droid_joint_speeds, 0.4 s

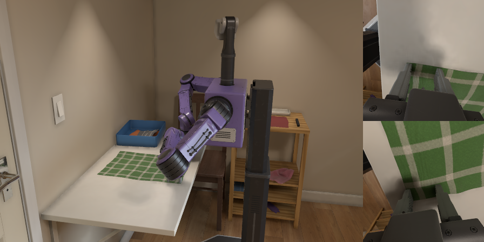R joints 92 40 57 140 -91 -81 38, 261 -106 794, 0 1 -100, 100 0 0, 45. L joints 45 62 99 144 18 107 -43, 263 160 794, 0 0 -100, 100 0 0, 45. Torso joints 725. Base. Camera -71 1509 1526, 21 -93 -31, -98 -22 0

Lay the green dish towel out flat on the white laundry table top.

[0.07, 0.02, 0.02, 0.05, 0.09, -0.02, 0.01, 0.51, 0.00, 0.00, 0.00, 0.00, 0.00, 0.00, 0.00, 0.52, 0.000, 0.000, 0.000, 0.000]
